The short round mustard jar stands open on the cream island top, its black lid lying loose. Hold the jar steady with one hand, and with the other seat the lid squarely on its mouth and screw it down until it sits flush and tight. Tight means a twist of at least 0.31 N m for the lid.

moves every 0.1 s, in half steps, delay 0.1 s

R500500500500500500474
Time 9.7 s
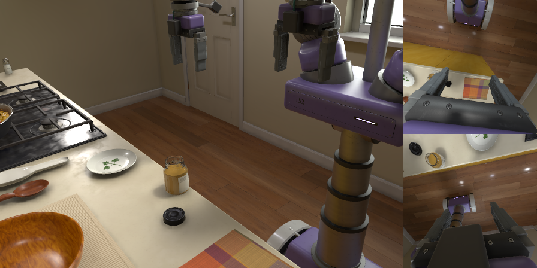C527 R490563477500600500438500579094e541481526 L549554418500600500561500421094e621476429

R499506484498502502500 L500504494506494502500
R496514460496504506500 L498508488516482503500
R495524434495508512500 L495512480522476503500
R495532416493510516500 L495514478524474505500
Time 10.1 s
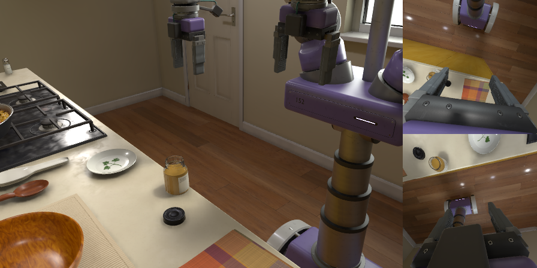C527 R490566469495600498441499581069e540482522 L549555416498600510569508429094e620477426

R494536406491512516500 L495514478526474505500
R494536402489512518500 L495512480526474505500
R494536402489512518500 L493512480524474505500
R492536400489512518500 L493512478524472505500
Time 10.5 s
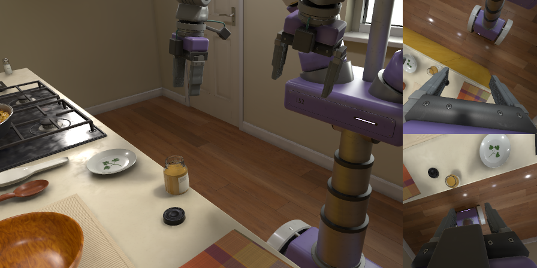C527 R488574448482598492449498586068e538486510 L548558412491596527581523446094e620480421

R492536400489512518500 L495512478526472505500
R492536400489512518500 L495512478526474505500
R494538402491512518500 L493510478524474505500
R494542404491512518500 L493512478524474503500
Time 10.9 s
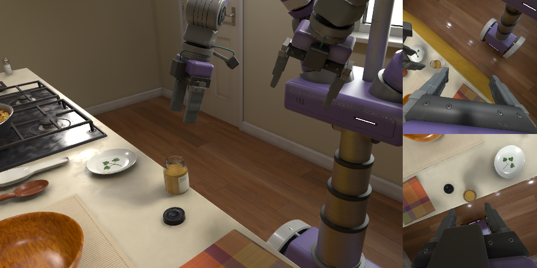C527 R487581430470595487456498590068e538491497 L546560408482590540588533466094e620482417

R492548412491510518500 L493512478524474503500
R493558422491508516500 L493510478524474505500
R495564438493508512500 L493510478524474505500
R496564454494506508500 L493510478526474505500
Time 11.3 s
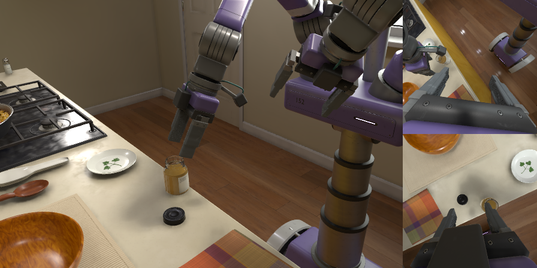C527 R486592412459590484463499593068e541502480 L545563403471581552592539491094e620486411

R497558466494504506500 L493510476526474505500
R497548474496504506500 L491510476524474505500
R497534482 L491510476524474505500
R498522488498500504500 L493510476524474505500
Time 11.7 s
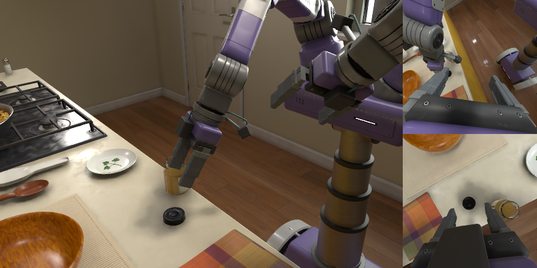C527 R485604404454587484466500594068e544514469 L543565397456567559589541520094e621492404

R498514494 L493508476522474503500
L493508478522476503500
R500502498500502500500 L495506484516484503500
hold
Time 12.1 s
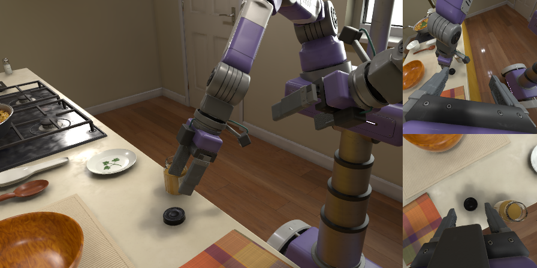C527 R485606403453587483466500594068e544515468 L542567393444557561583538540094e622496400

L500500500
hold
R500500502
R496514498
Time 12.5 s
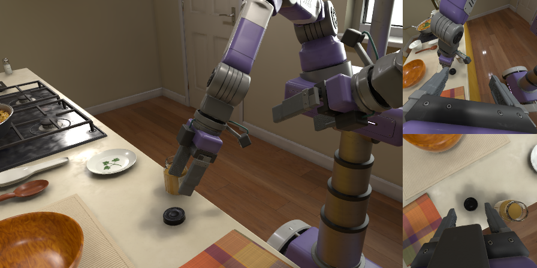C527 R485606403453587483467500594068e544515468 L542567393444556561583539540094e623496400

R488536495500498500500
R482556493
R478562491
R480558491
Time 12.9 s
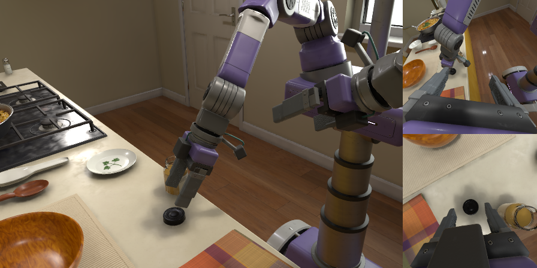C527 R481616402453587483466500594068e542525465 L542567393444556561583539540094e623496400

R484550493
R488536495
R490526496
R494514496
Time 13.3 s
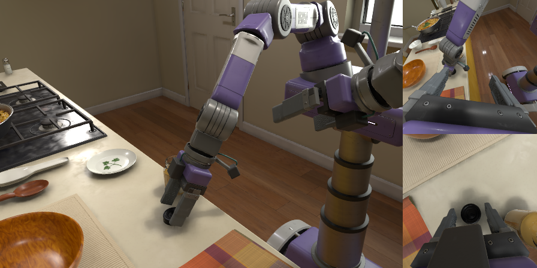C527 R478625400453587483466500594068e540534464 L542567393444556561583539540094e623496400

hold
R500500500
R500500500500500500460
R500500500500500500460
R500502500500500500460
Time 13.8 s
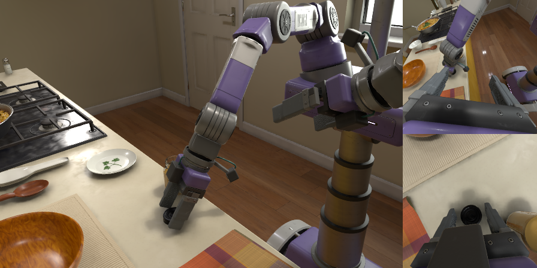C527 R478626400453587483466500594068e540535464 L542567393444556561583539540094e623496400

hold
R500500500500500500460
R500498500500500500490
R500500500500500500490
R500500500500500500490
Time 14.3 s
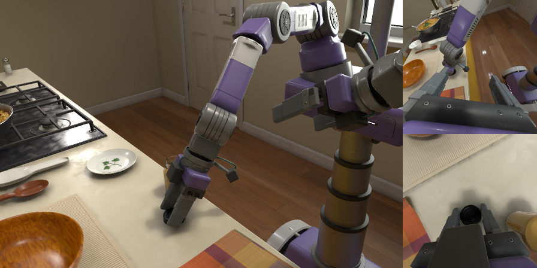C527 R478626400453587483466500594049e540535464 L542567393444556561583539540094e623496400

hold
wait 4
R502474504
R506446510 L496504502502498500500
R511420514 L477522519508490502500
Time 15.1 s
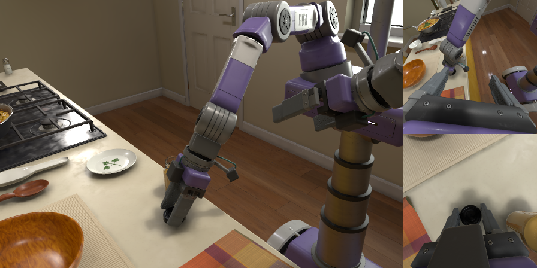C527 R478622401453586483466500594049e540530465 L541567393444556561583539541094e622496400

R515408515e503418528 L453544536516480503500
R515400515 L438560545522476505500
R513402519500498500500 L432566547526472505500
R507416530500488500500 L430570547528470505500
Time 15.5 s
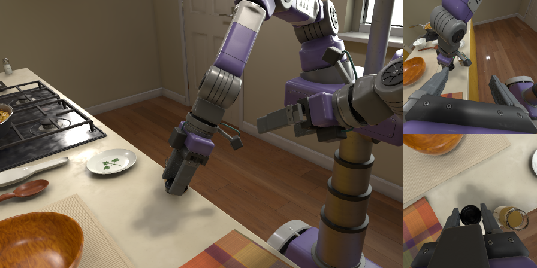C527 R481602404453586483466500594049e542512472 L531577400434547559575534556094e618503396

R500434540500478500500 L430568549526470505500
R492462548500470498500 L430568549526472505500
R486486551500466498500 L430568549526472505500
R486498549500464498500 L430570547526470505500
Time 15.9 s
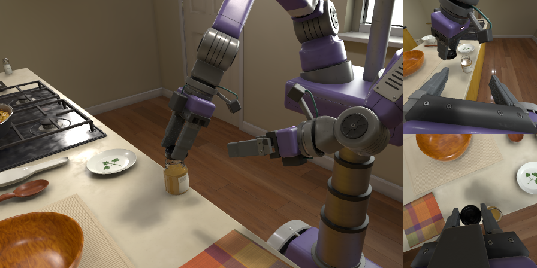C527 R481590413457586474449500586049e538500485 L516592411421533552560522577094e611519390

R488500549502462500500 L434568543524470503500
R488498549500462500500 L440560539522474503500
R488498549500464500500 L447552536520476503500
R488498547500466500500 L455544530516480503500
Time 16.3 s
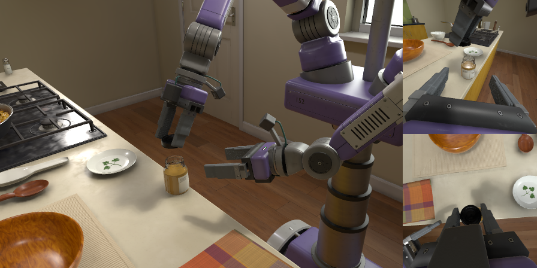C527 R479590422464586465430500571049e532498496 L504604420413524542545510589094e606535388

R490498542500468498500 L465536521514484503500
R492496536500474498500 L477524513510488504500
R493498528500480500500 L484516509506492502500
R497500516500488500500 L492508504
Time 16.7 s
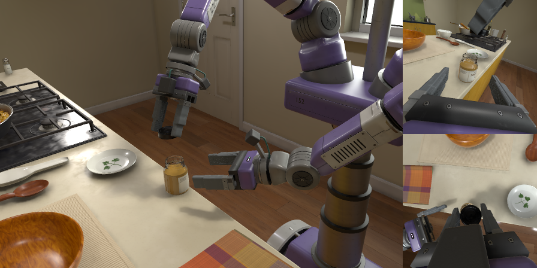C527 R476589432474587457415500552049e524500513 L496612425407518533534501594094e602550389

L496504502
hold
hold
hold
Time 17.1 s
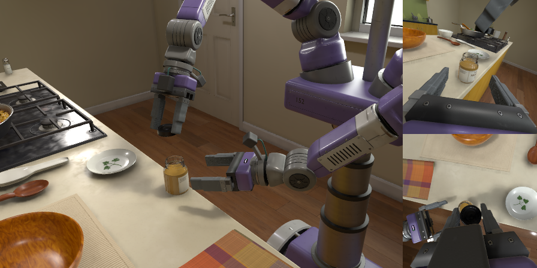C527 R476589434476587456413500549049e523500515 L495613426407518532533500594094e601551390

L478508505500494500500
L454516510500490500500
L441520516500492500500
L437518517500494502500
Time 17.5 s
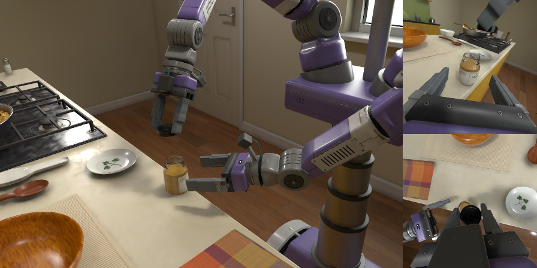C527 R476589433476587456413500549049e523500514 L489615427406518528529500596094e595555394

L443514514
L450510512500498500482
L462506510
L474504507
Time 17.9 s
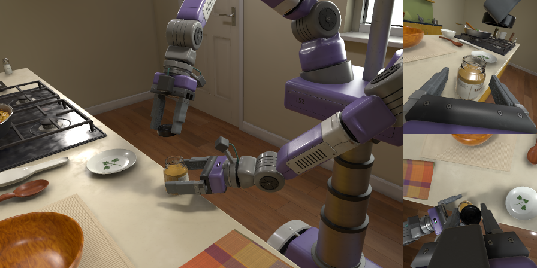C527 R476589434476587456413500549049e523500514 L478618430405517527527500596094e589559399

L488504502
hold
L500500500
L500500500500500500460
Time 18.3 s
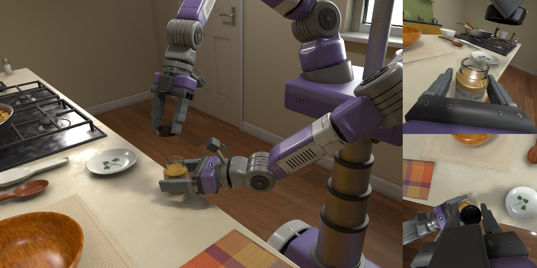C527 R476589434476587456413500549049e523500514 L475619431405517526527500596076e587561402

L500500500500500500460
L500500500500500500460
L500500500500500500490
L500500500500500500490
L500500500500500500490
hold
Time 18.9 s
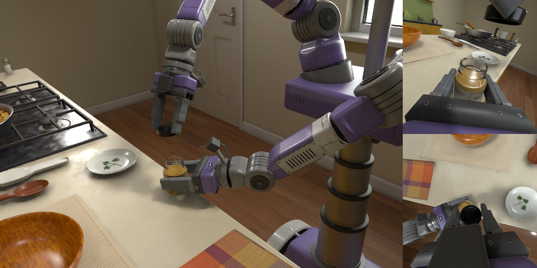C527 R476589434476587456413500549049e523500514 L475619431405517526527500596063e587561402

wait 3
R509514480
R518528463
R517540465
R509542480
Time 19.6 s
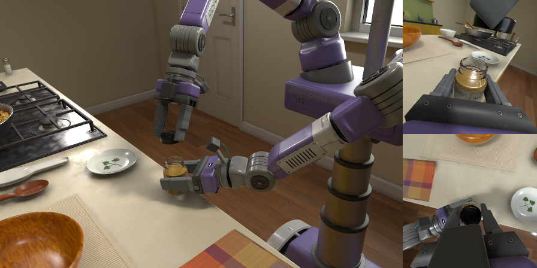C527 R479595428476587456413500549049e523503508 L475618431405517526527500596063e586561402

R504536492
R502524498
R502512498
R500506500
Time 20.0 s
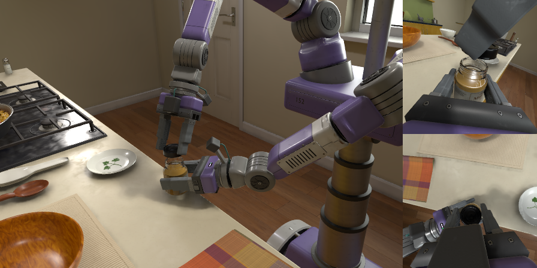C527 R479600427476587456413500549049e523505505 L475619431405517526527500596063e587561402

hold
hold
hold
hold
R500504498
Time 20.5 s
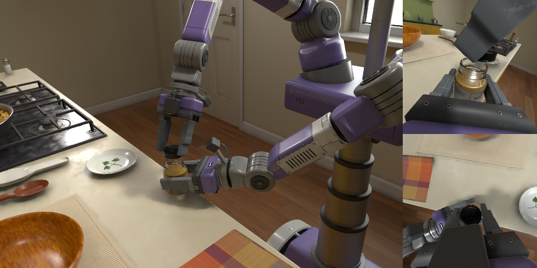C527 R479600427476587456413500549049e522505505 L475619431405517526527500596063e587561402

R498508496
R498510498
R500510500
R500510500
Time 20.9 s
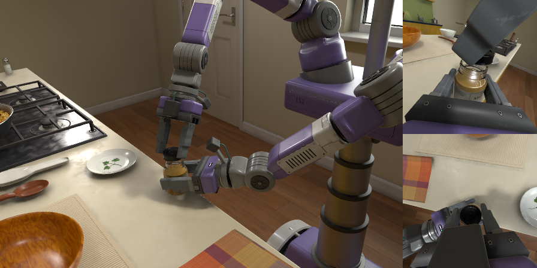C527 R479602426476587456413500549049e522506504 L475619431405517526527500596063e587561402

R500510500
R500510500
R500510500
R500510500
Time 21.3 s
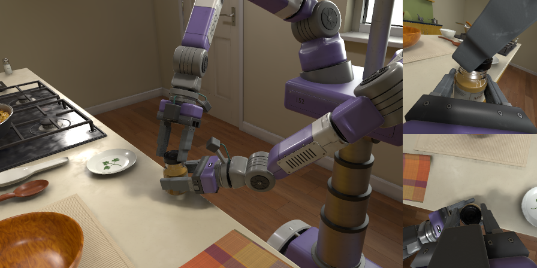C527 R479605426476587456413500549049e522507503 L475619431405517526527500596063e587561402

R500510500
R500510500
R500510500
R500500500
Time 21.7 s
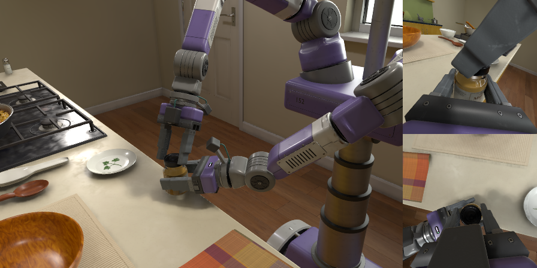C527 R479606426476587456413500549049e521508503 L475618431405517526527500596063e587561402

hold
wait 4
R500500500500500500515
hold
hold
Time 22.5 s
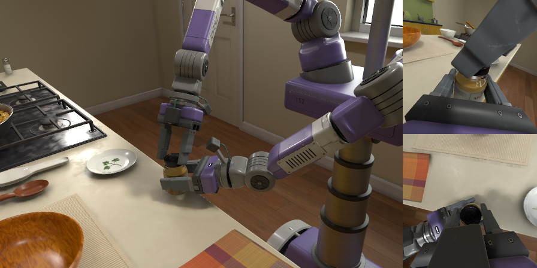C527 R479606426476587456413500549049e522508503 L475618431405517526527500596063e587561402

hold
hold
hold
hold
R500502502510498496500
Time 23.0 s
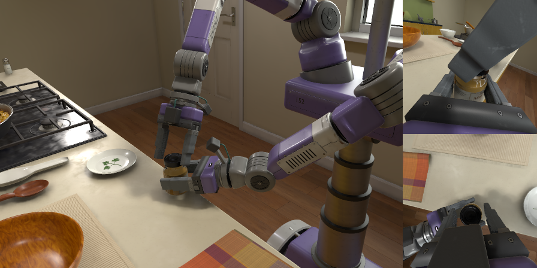C527 R479606426476587456413500549064e522508503 L475618431405517526527500596063e587561402

R500506504524500489500
R500508504529500485500
R504506504531500483500
R504506506531500483500
